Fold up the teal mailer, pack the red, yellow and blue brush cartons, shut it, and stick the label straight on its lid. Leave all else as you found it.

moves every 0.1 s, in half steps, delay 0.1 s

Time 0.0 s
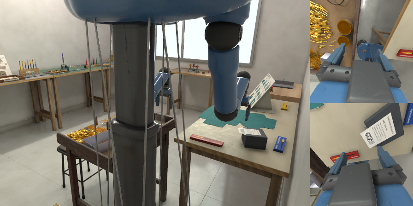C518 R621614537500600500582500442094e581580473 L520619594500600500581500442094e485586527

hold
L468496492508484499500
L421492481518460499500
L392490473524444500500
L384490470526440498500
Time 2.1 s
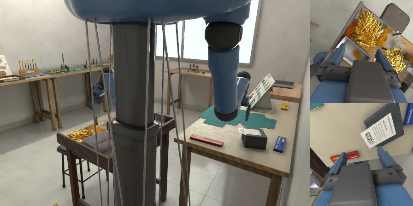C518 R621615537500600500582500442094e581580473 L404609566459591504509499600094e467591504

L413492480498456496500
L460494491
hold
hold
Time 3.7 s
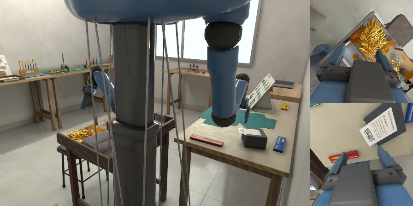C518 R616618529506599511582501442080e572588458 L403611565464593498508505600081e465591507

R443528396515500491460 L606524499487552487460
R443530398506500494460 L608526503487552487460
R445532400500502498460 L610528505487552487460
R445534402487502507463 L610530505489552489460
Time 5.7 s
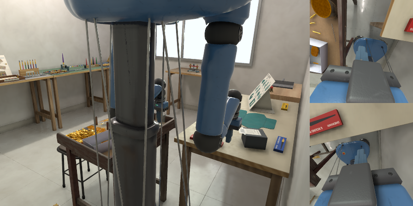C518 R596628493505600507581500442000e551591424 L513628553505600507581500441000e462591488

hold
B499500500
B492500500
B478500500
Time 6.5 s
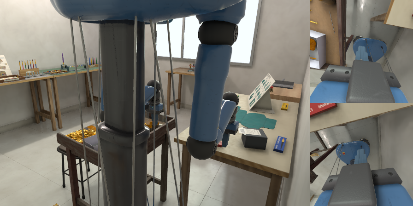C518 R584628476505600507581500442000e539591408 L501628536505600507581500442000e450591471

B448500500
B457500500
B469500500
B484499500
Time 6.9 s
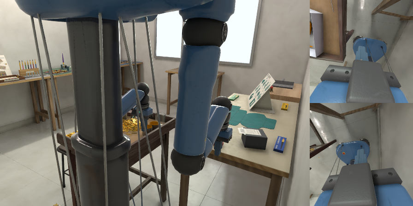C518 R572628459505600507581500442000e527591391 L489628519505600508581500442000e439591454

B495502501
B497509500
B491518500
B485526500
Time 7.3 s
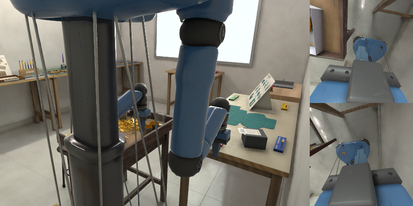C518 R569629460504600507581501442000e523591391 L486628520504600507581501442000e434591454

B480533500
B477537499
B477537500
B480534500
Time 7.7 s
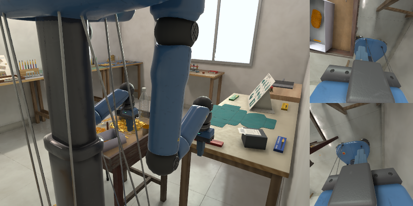C518 R549628461505600507581500442000e505591392 L466628521505600507581500442000e416591456

L506500502 B484529500
B488522499
B492514500
hold
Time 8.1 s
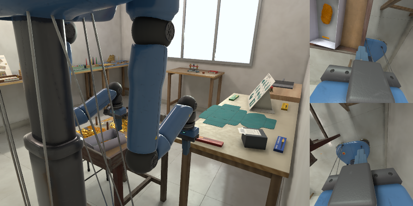C518 R538628463505600507581500442000e493591394 L454628523506600507581500442000e404591457

B500502500
B500504500
B500508500
B500512500
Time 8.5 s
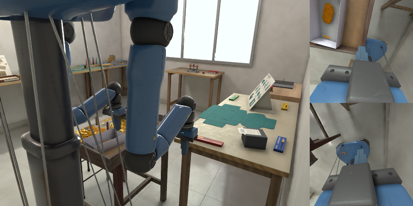C518 R537628463504600507581501442000e491591395 L454628523505600507581500442000e403591458

B499516500
B498519500
B499521500
B499524500
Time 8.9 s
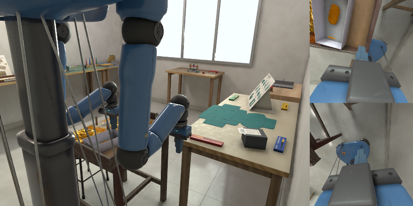C518 R530628468505600507581500442000e485591399 L446628527505600507581500442000e396591462

R502500500 B499527500
B499530500
B499532501
B499535501
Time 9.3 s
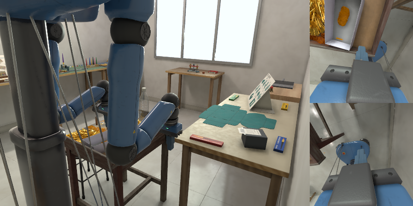C518 R519628475505600507581500442000e474591406 L436628535505600507581500442000e385591470

B499538500
B499541500
B498543500
B498545500
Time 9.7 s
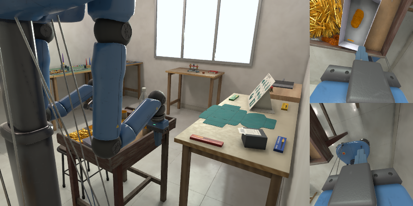C518 R504628485505600507581500442000e459591416 L421628545505600507581500442000e370591479

B498547500
B498549501
B498551501
B498553501
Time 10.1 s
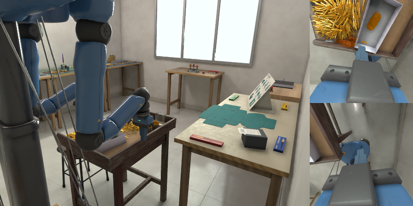C518 R486628497505600507581500442000e441591428 L402628556505600507581500442000e352591491

B498554500
B498556500
B498557500
B498559501
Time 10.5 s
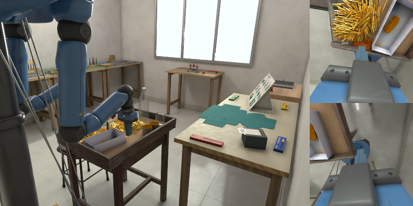C518 R465628510505600507582500442000e420591442 L382628570505600507581500442000e332591505

B498559501
B498560500
B498561500
B498561501
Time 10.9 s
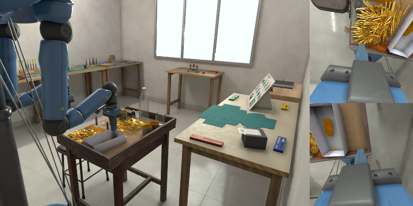C518 R443628525505600507582500442000e398591457 L359628585505600507582500442000e309591520

B498561501
B498561500
B498561500
B497561501
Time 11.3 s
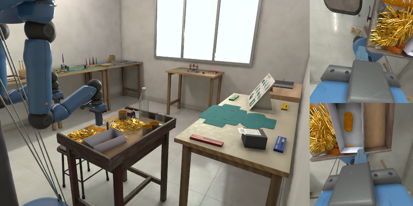C518 R420628541505600507582500442000e375591472 L336628600505600507582500442000e286591534

B497561501
B498561500
B498560500
B498558500
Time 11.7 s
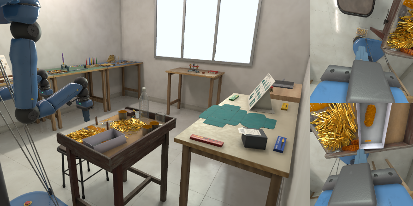C518 R397628555505600507582500442000e353591486 L313628615505600507582500442000e264591549

B498557501
B498556501
B498555500
B498553500
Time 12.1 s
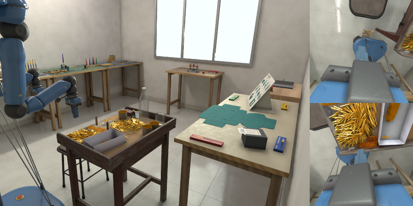C518 R376628569505600507582500443000e332591500 L292628628505600507582500442000e243591563

B498552500
B498550501
B499548501
B499545500
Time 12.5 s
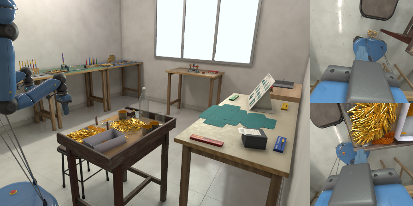C518 R357628582505600507582500443000e313591512 L273628640505600507582500443000e224591575

B498543500
B498541500
B499539500
B499536500
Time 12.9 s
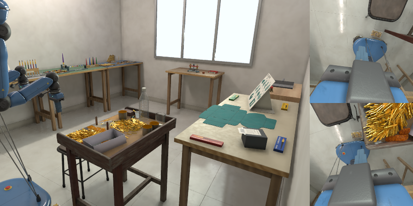C518 R342628591505600507582500443000e298591522 L258628650505600507582500443000e208591585

B499533501
B499531501
B497528498
B495525497
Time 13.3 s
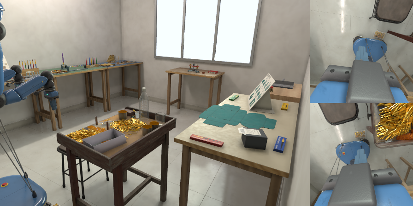C518 R331628601505600507582500443000e287591531 L246628659505600507582500443000e197591593

B494522497
B496518498
B499514500
B502511502
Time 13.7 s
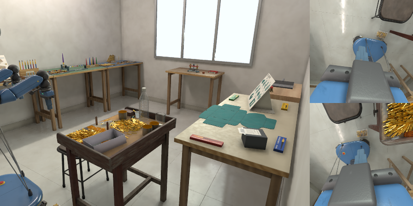C518 R323628602505600507582500442000e278591534 L239628661505600507582500442000e189591596

B503509503
B503506502
hold
B502503499
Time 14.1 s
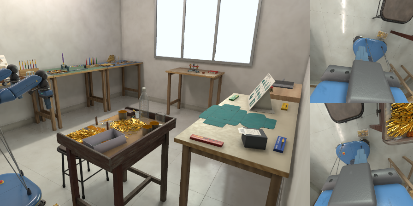C518 R321628605505600507582500443000e277591536 L237628664505600507582500443000e187591598

B502507495
B503513490
B504518485
B505524480
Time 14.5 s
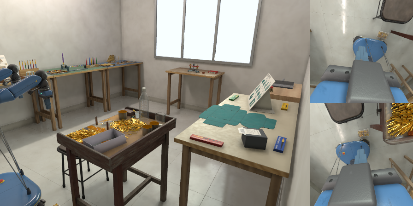C518 R319628606505600507580501440000e273591538 L237628667505600507580500440000e185591603

B506529475
B508534471
B509538467
B510542463
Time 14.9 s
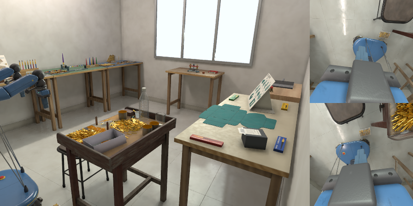C518 R313628609505600507575500434000e260591546 L236628677506600507575500434000e179591618

B511546460
B512550457
B513554453
B514557450
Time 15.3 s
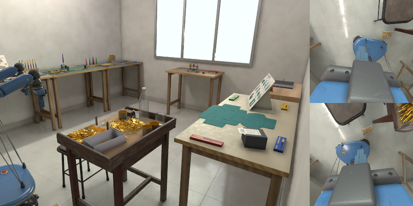C518 R304628615506600506565500424000e243591559 L236628692507600506565500424000e172591641

B515560448
B516562446
B517564444
B517566442
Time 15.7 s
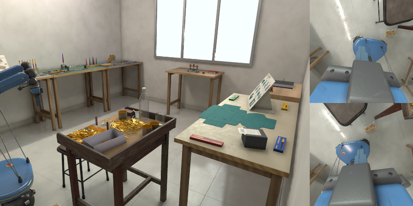C518 R293628623507600505552500415000e225591578 L240628711508600505552500414000e168591671

B517567441
B518568441
B518568441
B518568441
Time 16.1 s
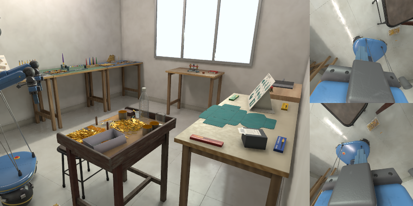C518 R284628635508600503535500406000e209591603 L248628731508600503535500406000e170591705

B517567441
B517567442
B517565443
B516563445
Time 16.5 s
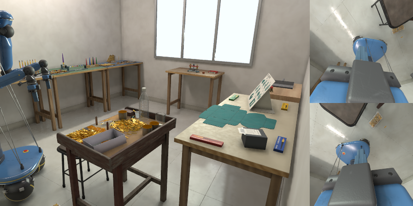C518 R277628648508600502518500402000e197591630 L259628749509600502518500402000e178591737

B515560447
B515558449
B514556452
B513552455
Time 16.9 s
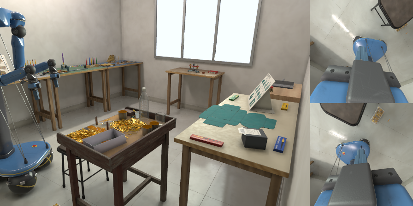C518 R274628660509600500502500400000e192591655 L271628762509600500502500400000e189591763

B511548458
B510544461
B509540466
B508535470
